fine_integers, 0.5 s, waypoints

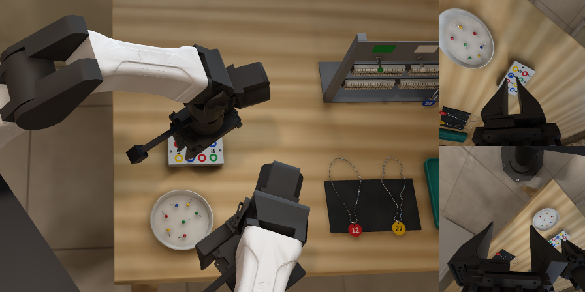R 327 -72 170, -1 -1 -100, -2 100 -1, 75. L 442 164 58, 9 1 -100, -3 100 1, 18. Camera 123 -159 1160, 31 25 -92, 79 -60 11
32741,-7196,16977,281,-31363,88,7500,44161,16371,5845,-486,30517,134,1804

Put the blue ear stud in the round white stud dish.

32740,-7184,16978,287,-31363,89,7500,45315,16129,2467,-505,30137,0,1805
